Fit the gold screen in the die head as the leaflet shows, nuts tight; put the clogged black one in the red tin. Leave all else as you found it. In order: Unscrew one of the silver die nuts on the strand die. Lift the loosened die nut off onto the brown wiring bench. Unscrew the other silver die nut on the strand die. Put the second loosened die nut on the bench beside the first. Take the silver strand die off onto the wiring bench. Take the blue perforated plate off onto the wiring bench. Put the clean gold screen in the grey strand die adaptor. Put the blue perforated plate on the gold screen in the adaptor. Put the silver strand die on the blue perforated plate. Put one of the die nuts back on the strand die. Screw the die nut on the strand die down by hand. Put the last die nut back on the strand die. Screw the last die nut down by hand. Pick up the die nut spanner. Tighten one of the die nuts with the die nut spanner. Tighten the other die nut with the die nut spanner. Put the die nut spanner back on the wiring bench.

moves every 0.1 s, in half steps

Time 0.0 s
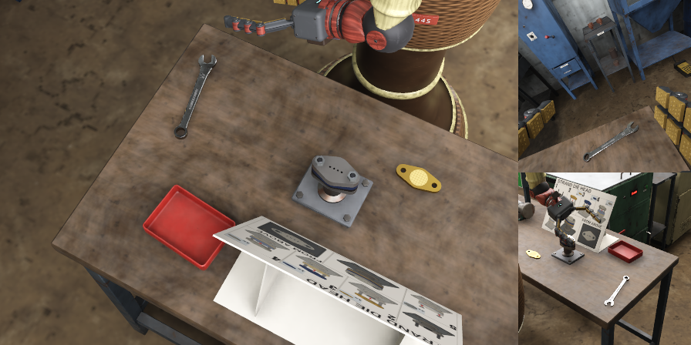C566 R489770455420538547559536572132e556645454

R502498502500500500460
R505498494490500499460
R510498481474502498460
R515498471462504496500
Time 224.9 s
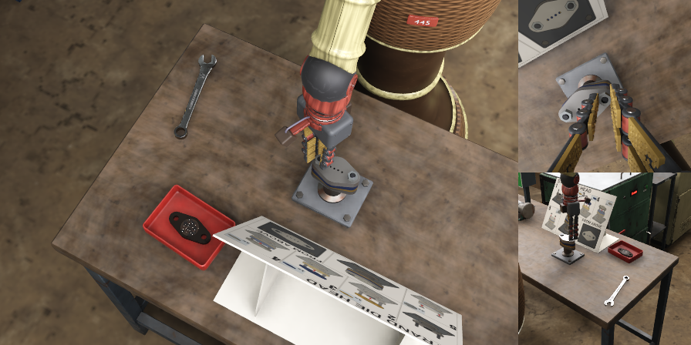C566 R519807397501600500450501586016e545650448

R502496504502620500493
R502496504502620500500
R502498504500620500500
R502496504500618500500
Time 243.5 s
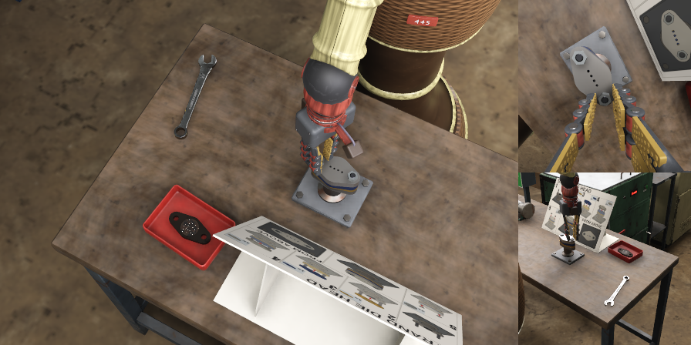C566 R520809397500600500422500437023e545651447

R502498502500388500500
R500496502500388500500
R500496502498388500500
R502496502500388500500
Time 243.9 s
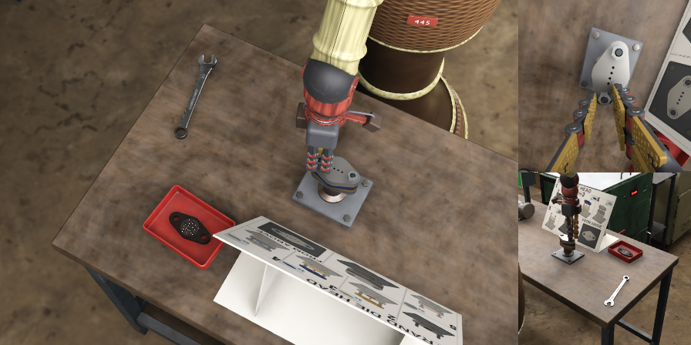C566 R519809397500600500490500401023e545651448

R502496502500388500500
R502496500500388500500
R500496502500388498500
R502498502500388500500
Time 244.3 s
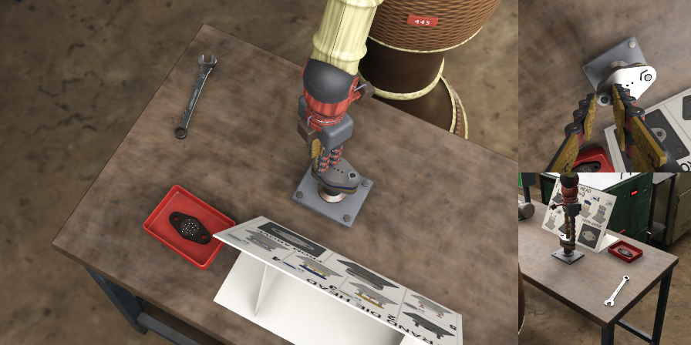C566 R519808397500600500563500422023e545651448

R500498502500388500500
R502498502500388500500
R502496502500388500500
R502496502500388500500
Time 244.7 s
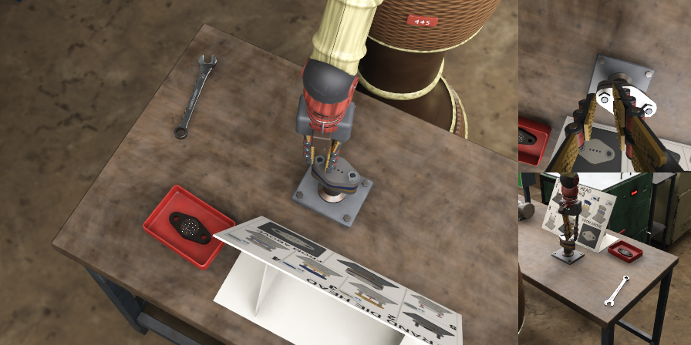C566 R520809397500600500599500490023e545651447

R502496502500388500500
R500496502500388500500
R502496502500388500500
R502496502500388500500
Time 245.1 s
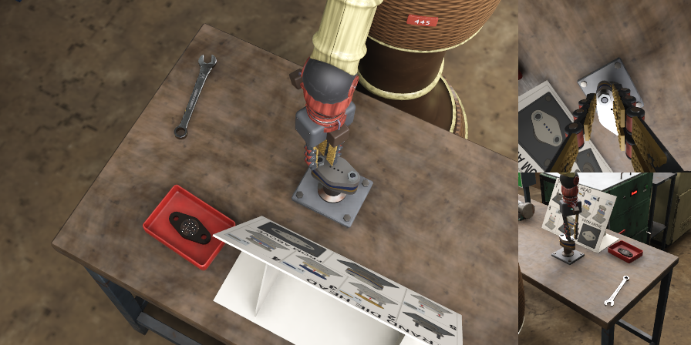C566 R519809397500600500578500563023e545651447

R502498502498388500500
R502498502498396500500
R502498502500432500500
hold
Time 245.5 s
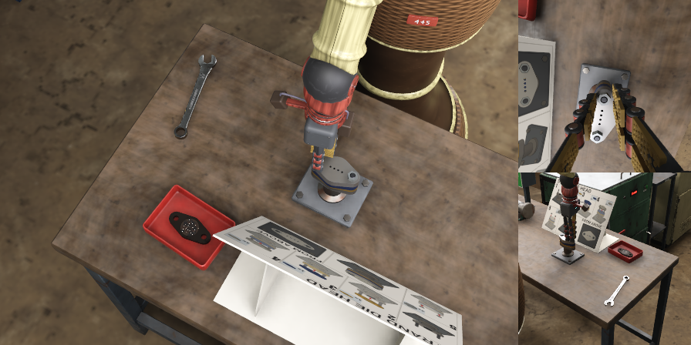C566 R520809397500600500531500595023e545651448

hold
R502496502500500500500
hold
hold
R500496502500500500483
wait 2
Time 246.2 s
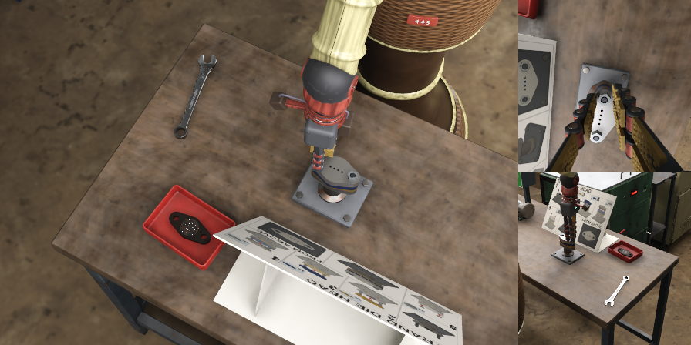C566 R519808397500600500528500596023e545651448

hold
hold
hold
hold
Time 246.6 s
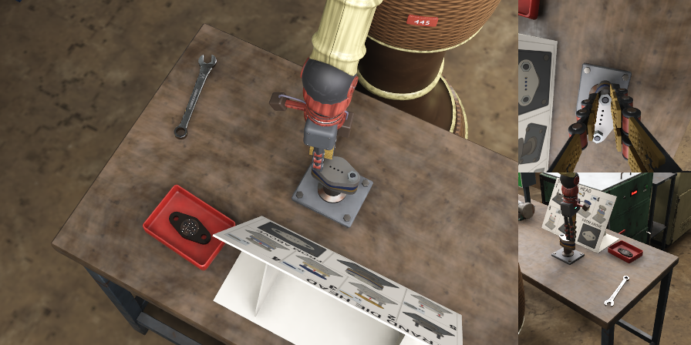C566 R519809397500600500528500596017e545651448

hold
R504498504500524500500
R504498504500566500500
R504498504500598500500
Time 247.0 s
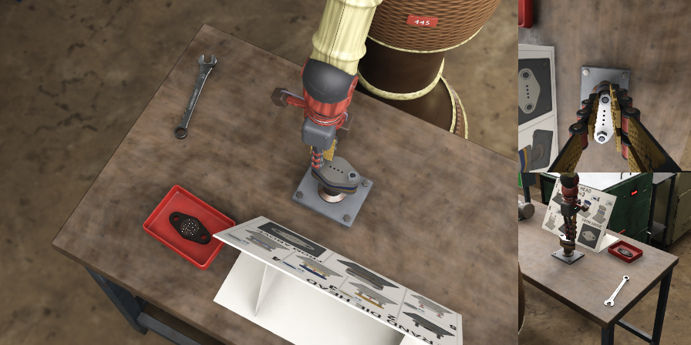C566 R519809397500600500546500589016e545651448

R504498504500610500500
R504498502500612500500
R504498502500612500500
R504498502500612498500
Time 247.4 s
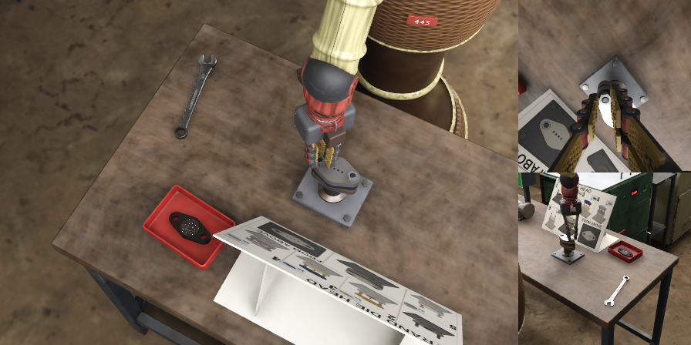C566 R519809397499600500595501532016e546651448

R504498502500612498500
R504498502500612500500
R504498502500612500500
R504498500500612500500
